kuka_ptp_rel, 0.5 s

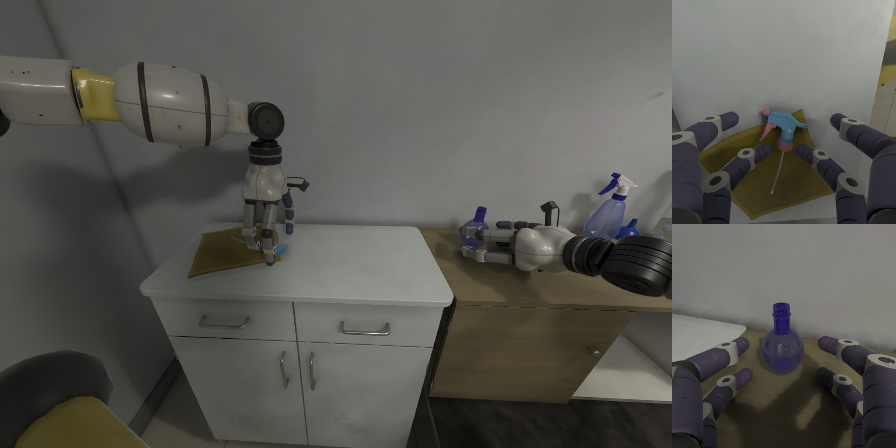R joints 103 39 -106 95 -126 16 -42, 973 -82 44, 69 63 -34, 67 -74 -1, 114, tips 29 -70 234, 29 70 234, -29 70 234, -29 -70 234. L joints -32 133 37 99 -57 84 -128, 650 502 48, -4 4 -100, -94 -34 3, 152, tips 30 90 234, 29 -88 234, -29 -34 235, -29 34 234. Torso joints 402. Camera 164 41 431, 80 40 -45, 45 -89 0

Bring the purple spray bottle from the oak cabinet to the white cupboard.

R: PTP_REL {A1 0.62, A2 -3.58, A3 -1.53, A4 -4.18, A5 1.11, A6 -1.53, A7 0.26}
R: GRIP(114.5)
L: PTP_REL {A1 -0.85, A2 -0.13, A3 -0.41, A4 0.72, A5 -0.73, A6 -1.42, A7 0.44}
SET_torso({t1 -1.2})
